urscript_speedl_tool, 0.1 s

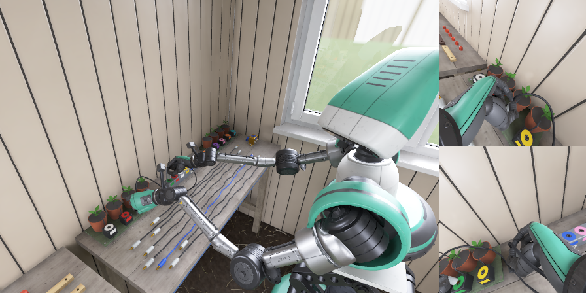R -216 647 859, -71 59 -39, -46 3 89, 0, tips 18 39 107, 19 53 109, 7 45 62, -10 44 55, -22 42 50. L -307 648 713, -42 54 73, 86 -3 52, 0, tips 17 -40 107, 19 -53 108, 7 -45 63, -11 -44 55, -22 -42 50. Base. Camera 734, 2 50 87, 100 -3 0

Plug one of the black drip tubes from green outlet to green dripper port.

speedl(in_tool([-0.022, 0.003, 0.018, 0.00, 0.00, 0.00]), a=5) # right
rq_move(255) # right
set_thumb([0.005, 0.014, -0.015]) # right
set_index([0.004, -0.010, -0.010]) # right
set_middle([0.000, 0.000, 0.000]) # right
set_ring([0.000, 0.000, 0.000]) # right
set_little([0.000, 0.000, 0.000]) # right
speedl(in_tool([-0.026, 0.004, 0.010, 0.00, 0.00, 0.00]), a=5) # left
rq_move(255) # left
set_thumb([0.005, -0.014, -0.010]) # left
set_index([0.006, 0.015, -0.010]) # left
set_middle([0.000, 0.000, 0.000]) # left
set_ring([0.000, 0.000, 0.000]) # left
set_little([0.000, 0.000, 0.000]) # left
set_base([0.000, 0.000, 0.00])
